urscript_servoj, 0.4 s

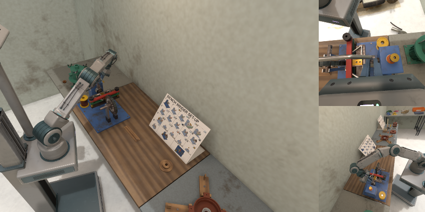R joints -34 56 35 53 -8 102 -137, 389 467 1069, -50 -18 -85, -33 94 -1, 9. Torso joints 559. Base. Camera 325 -854 2033, 30 67 -68, 94 -33 9
servoj([-0.6017, 0.9778, 0.6147, 0.9189, -0.1342, 1.7880, -2.3873])
rq_move(234)
set_torso([0.559])
set_base([0.000, 0.000, 0.0000])

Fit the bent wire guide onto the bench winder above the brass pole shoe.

servoj([-0.5984, 0.9905, 0.6107, 0.9442, -0.1430, 1.7478, -2.3936])
rq_move(255)
